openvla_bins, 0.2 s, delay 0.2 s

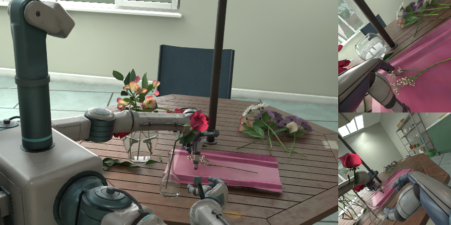R 94 210 1208, -46 -9 89, 89 -14 44, 55, tips 15 12 122, 23 82 123, 6 83 122, -8 31 79, -18 32 70. L 104 179 1592, 2 94 34, -8 34 -94, 93, tips 15 10 122, 24 -104 119, 6 -105 123, -9 -32 79, -18 -32 70. Camera 756, 4 -93 -36

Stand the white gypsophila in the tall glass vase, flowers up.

128 128 128 128 128 128 149 128 128 128 128 128 128 128 128 128 128 128 128 128 128 128 127 132 129 128 128 128 255 128 128 128 128 128 128 128 128 128 128 128 128 128 128 128
